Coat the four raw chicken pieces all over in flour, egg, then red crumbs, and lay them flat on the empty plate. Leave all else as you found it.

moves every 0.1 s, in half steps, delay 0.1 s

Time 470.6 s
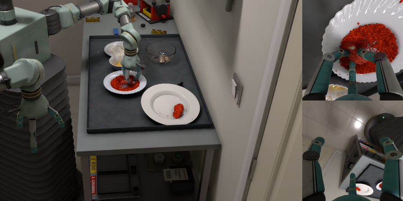C536 R410721505500600500495500600142t500418647i571541647m429541647e345677483 L482771666500600500472500404023t500521647i514491647m483489647e457695729

hold
hold
hold
hold
hold
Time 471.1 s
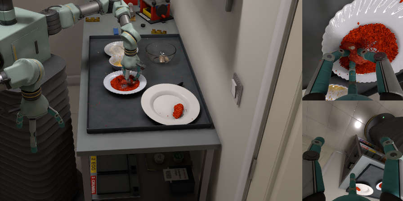C536 R410721505500600500495500600142t500418647i571541647m429541647e345677483 L482771666500600500472500404023t500521647i514491647m483489647e457695729

hold
hold
hold
hold
hold
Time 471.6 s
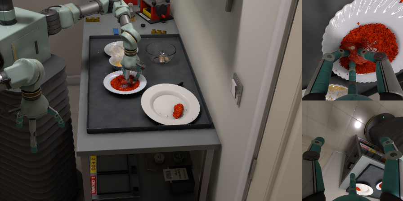C536 R410721505500600500495500600142t500418647i571541647m429541647e345677483 L482771666500600500472500404023t500521647i514491647m483489647e457695729

hold
hold
hold
hold
hold
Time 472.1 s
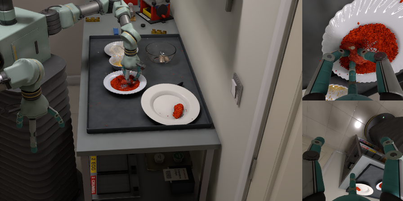C536 R410721505500600500495500600142t500418647i571541647m429541647e345677483 L482771666500600500472500404023t500521647i514491647m483489647e457695729

hold
hold
hold
hold
hold
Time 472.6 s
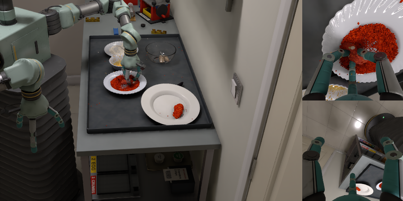C536 R410721505500600500495500600142t500418647i571541647m429541647e345677483 L482771666500600500472500404023t500521647i514491647m483489647e457695729

hold
hold
hold
hold
hold
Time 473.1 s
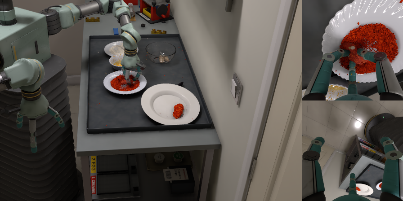C536 R410721505500600500495500600142t500418647i571541647m429541647e345677483 L482771666500600500472500404023t500521647i514491647m483489647e457695729

hold
hold
hold
hold
L498482501
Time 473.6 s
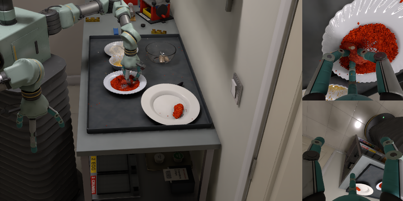C536 R410721505500600500495500600142t500418647i571541647m429541647e345677483 L482771666500600500472500404023t500521647i514491647m483489647e457695729

L498462501
L497430499
L499408496500502500500
L509406484500516500500
L525420466500532500500
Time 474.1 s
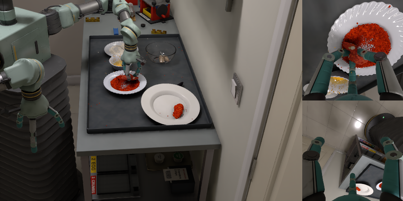C536 R410721505500600500495500600142t500418647i571541647m429541647e345677483 L482763666500600500472500404023t500521647i514491647m483489647e456693730

L549448439500560500500e551458432
L568472414500582500500
L582488399502598499500
L588494390500604500500
L589496388499608498500
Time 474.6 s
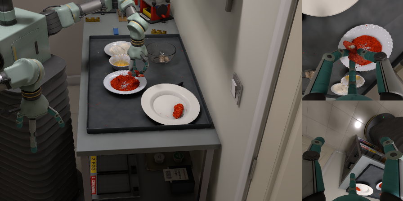C536 R410721505500600500495500600142t500418647i571541647m429541647e345677483 L492753653499600500436500423023t500521647i514491647m483489647e465686718

L589498388499610498500
L590498390499610498500
L588500390499610498500
L585512394497606499500t500494498i493504497m506505497
L579526402497598499500m507505497
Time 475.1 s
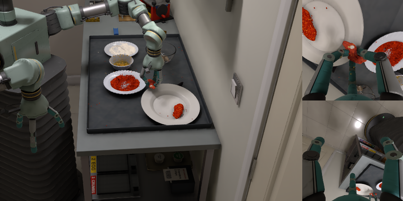C536 R410721505500600500495500600142t500418647i571541647m429541647e345677483 L510753631500600501401500487023t500521647i514491647m483489647e476682692

L559548425499574498500t500493497i492505496m508506496
L539560453499550498500
L518560477
L506548494
Lt500498499i498502498m503502498
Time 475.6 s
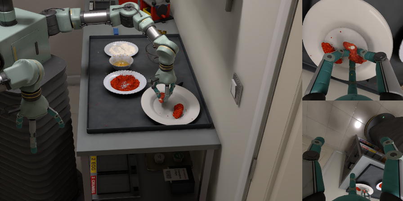C536 R410721505500600500495500600142t500418647i571541647m429541647e345677483 L522762616500600500406500535021t500521647i513491647m484490647e480687672

Lt500507499i508496499m494497499
Lt500512500i515492500m488494500
Lt500511500i515492500m488494500
L499498503m491496500
Li505498500m496498500
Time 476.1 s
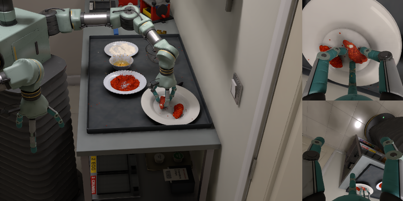C536 R410721505500600500495500600142t500418647i571541647m429541647e345677483 L522765616500600500407500536045t500532647i525485647m474485647e480690671

Lt500500499i501500500m499500500
Lt500499500
hold
hold
hold
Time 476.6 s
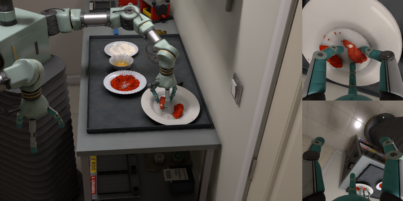C536 R410721505500600500495500600142t500418647i571541647m429541647e345677483 L523765616500600500407500536052t500534647i530483647m470483647e480690671

hold
hold
L497496503
hold
hold
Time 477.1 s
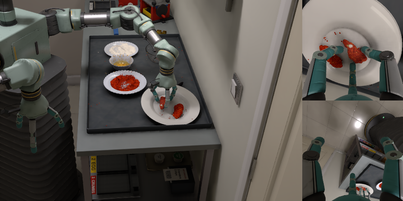C536 R410721505500600500495500600142t500418647i571541647m429541647e345677483 L523765616500600500407500536052t500534647i530483647m470483647e480690671

L499498503
L499498503
hold
hold
L497488503
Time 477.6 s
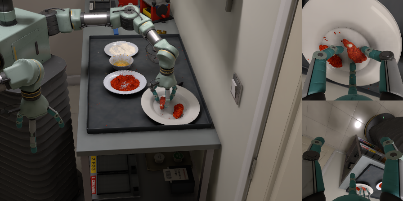C536 R410721505500600500495500600142t500418647i571541647m429541647e345677483 L523765616500600500407500536052t500534647i530483647m470483647e480690671

L497474505t500498500i499500500m501500500
L498456524500484500500t500498499i497501499m502501499
L497440554500464500500t500494498i493504498m507504498
L496442590500438500500t500498500i498501500m501501500
L495458622500416500500t500496499i496502499m504502499
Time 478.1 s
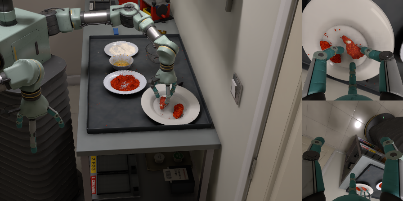C536 R410721505500600500495500600142t500418647i571541647m429541647e345677483 L523760619500600500405500530046t500531646i527484646m473484646e480686674

L495476643500400500500t500502501i502499501m498499501
L496488651500394500500t500498500i497502500m503502500
L495492654500392500500t500502501i501499501m498499501
L494492652500392500500m500500501
L494492652500390500500
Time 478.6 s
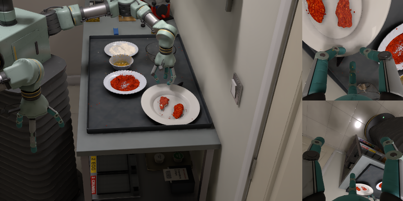C536 R410721505500600500495500600142t500418647i571541647m429541647e345677483 L522755645500600500406500466041t500529646i524486646m475486646e475684697

L494492652500390500500i501500500
L494492652500390500500
L494492652500392500500
L494494652500392500500
L494492652500392500500
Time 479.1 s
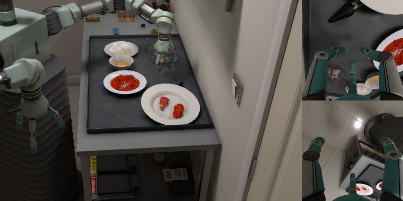C536 R410721505500600500495500600142t500418647i571541647m429541647e345677483 L522754676500600500455500410044t500530647i526485646m474485647e465687718

L494492652500392500500
L494492652501392502500
L493492650501392502500
L495492649502392499500
L495492630502406499500
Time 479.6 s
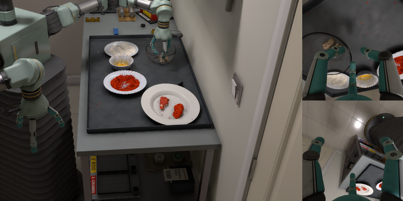C536 R410721505500600500495500600142t500418647i571541647m429541647e345677483 L522753707500600499529499404044t500530647i526485646m474485647e455690731

L495492603502424499500
L495494567500452500500
L495496535502474499500
hold
hold
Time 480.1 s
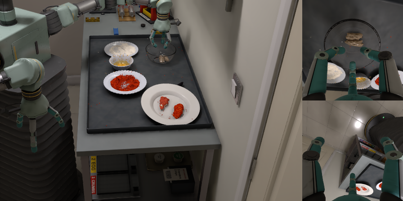C536 R410721505500600500495500600142t500418647i571541647m429541647e345677483 L521752726500600499571500430044t500530647i526485646m474485647e451692735

L497496499500500500500
hold
hold
hold
hold
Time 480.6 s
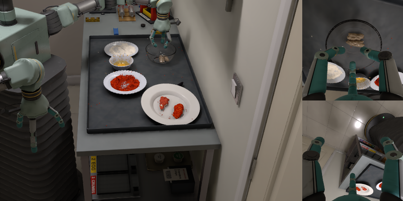C536 R410721505500600500495500600142t500418647i571541647m429541647e345677483 L521752727500600500572500431044t500530647i526485646m474485647e451692735

hold
L497494497
L496494495
hold
hold
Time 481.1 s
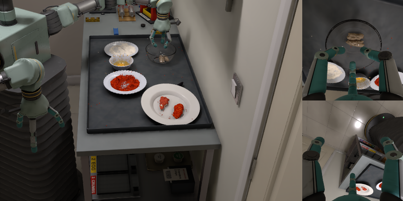C536 R410721505500600500495500600142t500418647i571541647m429541647e345677483 L521752727500600500572500430044t500530647i526485646m474485647e451692735

hold
hold
hold
hold
hold
